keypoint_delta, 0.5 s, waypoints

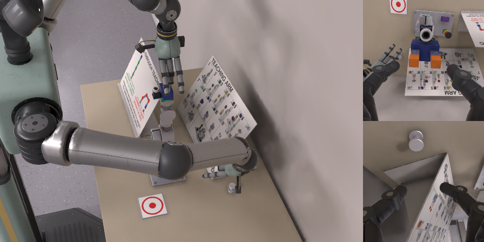R 222 1303 1061, -3 86 51, -100 -1 -5, 45, tips 0 -32 145, 23 103 129, 0 30 147, -23 99 132. L -20 939 1147, 0 100 0, -25 0 97, 65, tips 0 42 145, 23 -102 129, 0 -41 147, -23 -102 129. Base. Camera 1432, 2 71 71, 100 -3 0

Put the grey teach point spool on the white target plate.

R510557500498497504507498507t500500500m500500500r500504496 L499500501499500505502500496t500500500i500500500m500500500r500500500 B500500500
